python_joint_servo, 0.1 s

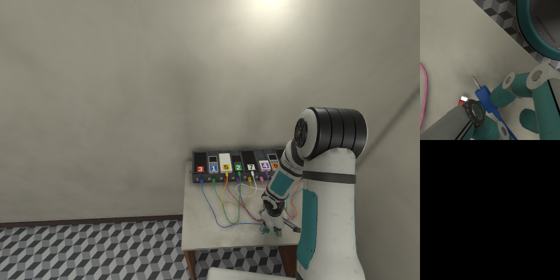R joints -1 41 130 -54 17 -32, 417 -54 38, -2 -24 -97, 6 97 -24, 53, tips 0 28 100, 13 -3 132, 22 31 128, -22 31 128, -12 -3 132. Torso joints 790. Base. Camera 25 196 922, 72 8 -69, 11 -99 0
arm.servo_j([-0.012, 0.721, 2.270, -0.946, 0.293, -0.565])
arm.gripper.move(0.053)
arm.move_thumb(0.000, 0.028, 0.100)
arm.move_index(0.013, -0.003, 0.132)
arm.move_middle(0.022, 0.031, 0.128)
arm.move_ring(-0.022, 0.031, 0.128)
arm.move_little(-0.012, -0.003, 0.132)
torso.move(0.790)
base.move(0.000, 0.000, 0.000)

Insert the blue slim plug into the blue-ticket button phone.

arm.servo_j([-0.013, 0.717, 2.271, -0.939, 0.294, -0.571])
arm.gripper.move(0.055)
arm.move_thumb(0.000, 0.028, 0.099)
arm.move_index(0.007, -0.002, 0.129)
arm.move_middle(0.024, 0.033, 0.131)
arm.move_ring(-0.023, 0.033, 0.131)
arm.move_little(-0.007, -0.002, 0.128)
